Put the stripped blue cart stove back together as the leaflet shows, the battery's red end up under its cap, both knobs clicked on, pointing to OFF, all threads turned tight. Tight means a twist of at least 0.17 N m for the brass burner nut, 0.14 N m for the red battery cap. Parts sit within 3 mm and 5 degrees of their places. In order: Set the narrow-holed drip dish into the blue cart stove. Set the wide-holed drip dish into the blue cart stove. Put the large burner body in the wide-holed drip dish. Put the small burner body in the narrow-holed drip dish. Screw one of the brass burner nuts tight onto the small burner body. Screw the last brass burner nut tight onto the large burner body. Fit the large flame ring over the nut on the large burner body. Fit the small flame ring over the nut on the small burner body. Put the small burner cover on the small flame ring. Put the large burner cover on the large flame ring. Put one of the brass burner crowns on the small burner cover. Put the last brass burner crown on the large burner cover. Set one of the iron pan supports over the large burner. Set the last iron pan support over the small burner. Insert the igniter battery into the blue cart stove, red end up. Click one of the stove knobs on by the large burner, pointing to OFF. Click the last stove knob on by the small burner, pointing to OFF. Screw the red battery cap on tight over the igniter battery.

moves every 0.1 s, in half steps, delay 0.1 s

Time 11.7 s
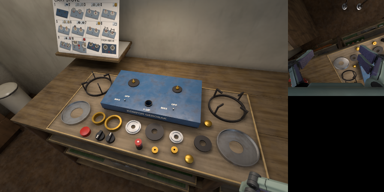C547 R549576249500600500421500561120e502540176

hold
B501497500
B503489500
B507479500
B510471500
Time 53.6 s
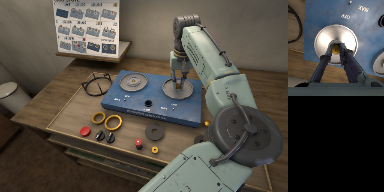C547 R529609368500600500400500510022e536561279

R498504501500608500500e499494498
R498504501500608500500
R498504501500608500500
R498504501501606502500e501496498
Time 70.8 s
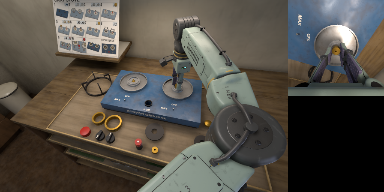C547 R529610368500600500501500600022e536559278

R501500502500604500500
R501500502500580500510
R501500502500518500508e499496498
R500500500500456500500
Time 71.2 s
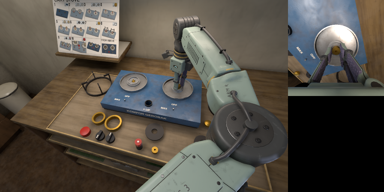C547 R529610368500600500567500574023e536558278

R500500500500412500500
R500500500500392500500e501508498
R500500500500386500500
R502500499500384500500e500502500
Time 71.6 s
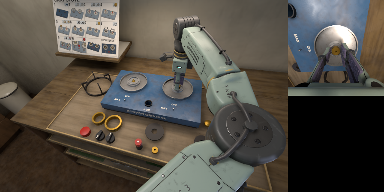C547 R529610368500600500523500597030e536559278

R500500500500384500500
R500500500500382500500
R500500500500382500500e501506498
R500500500500382500500
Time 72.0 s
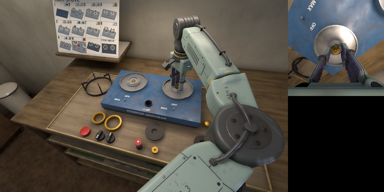C547 R529610368500600500443500582030e536561279

R500500500500384500500e500502500
R500502500500382500500
R500500500500384500500e500502500
R500500500500382500500
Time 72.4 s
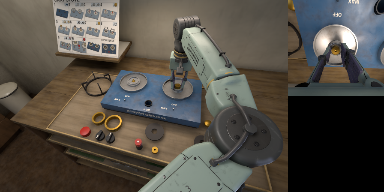C547 R529610368500600500401500514030e536561279

R500500500500382500500
R500500500500382500500e500504500
R500500500500384500500
R500500500500382500500e500502500
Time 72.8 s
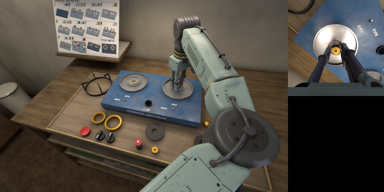C547 R529610368500600500423500436030e536563279

R500500500500384500500
R500500500502382499500e503500495
R500500500502384499500
R500500500500382500500e500502500
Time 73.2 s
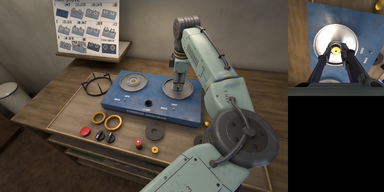C547 R529610368500600500497500400030e536563279

R500500500500384500500
R500500500500386500500e500502500
R500500500500396500500
R500500500500422500483
